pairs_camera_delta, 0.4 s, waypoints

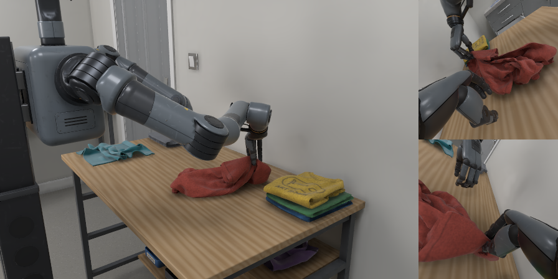R 158 76 1309, 8 96 28, -2 -28 96, 0, tips 14 36 124, 24 51 125, 6 54 126, -13 48 121. L -39 59 1459, 1 96 27, -81 -15 57, 38, tips 17 -20 123, 26 -74 125, 6 -74 124, -15 -75 121. Base. Camera 1335, -2 -96 -29

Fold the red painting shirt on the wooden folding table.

R: position x=+0 y=+0 z=+0 grip=-1 thumb thumb_x=+9 thumb_y=+46 thumb_z=-25 index index_x=-2 index_y=-26 index_z=-14 middle middle_x=+0 middle_y=-15 middle_z=-8 ring ring_x=+0 ring_y=+0 ring_z=+0 | L: position x=+6 y=+22 z=-24 rotation rx=-0.2 ry=-0.1 rz=-0.5 grip=-1 thumb thumb_x=+0 thumb_y=+0 thumb_z=+0 index index_x=+0 index_y=+0 index_z=+1 middle middle_x=+0 middle_y=+0 middle_z=+0 ring ring_x=+0 ring_y=+0 ring_z=+0
